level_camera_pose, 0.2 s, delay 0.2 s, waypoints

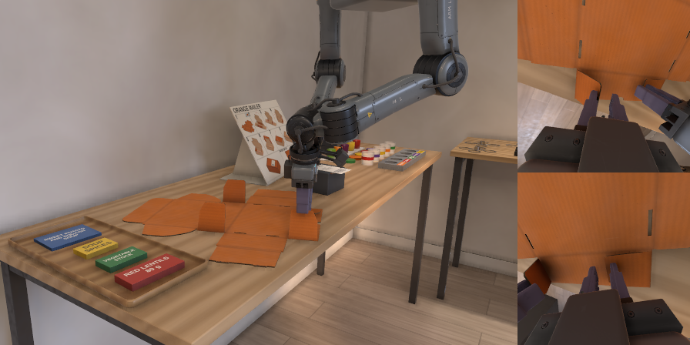R 135 375 1102, -5 96 -27, 18 28 94, 24. L 115 328 987, 4 97 22, 18 -23 96, 24. Base. Camera 402, 0 24 97, 100 -2 0
R534594526495596473518528594024 L529582497504597522518477596024 B500500500

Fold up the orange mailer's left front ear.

R534595526495596473518528594024 L530590503504597523518477596024
